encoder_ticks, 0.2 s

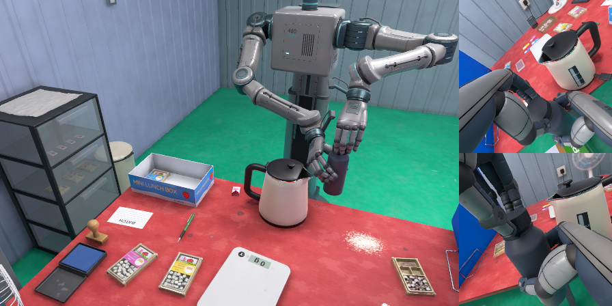R joints 55 -3 92 69 -26 48 -42, 571 290 98, 26 85 -46, 96 -27 4, 50, tips 17 14 123, 21 81 123, 4 78 123, -12 79 119, -28 78 107. L joints 92 74 84 112 44 68 -151, 568 282 187, 1 -1 -100, -100 -3 -1, 36, tips 17 -22 121, 21 -73 123, 5 -73 123, -12 -65 120, -28 -67 108. Torso joints 740. Camera 1453 394 677, -75 -41 -52, -48 88 -2
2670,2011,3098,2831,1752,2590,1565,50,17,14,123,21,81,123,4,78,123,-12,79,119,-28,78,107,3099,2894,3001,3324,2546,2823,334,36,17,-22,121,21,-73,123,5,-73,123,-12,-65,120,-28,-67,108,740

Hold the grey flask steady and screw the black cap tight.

2669,2012,3097,2833,1749,2592,1565,35,20,61,103,21,59,121,5,62,119,-12,72,119,-28,78,107,3100,2907,3002,3307,2635,2765,215,21,21,-65,101,20,-45,115,5,-50,114,-12,-65,120,-28,-68,108,740
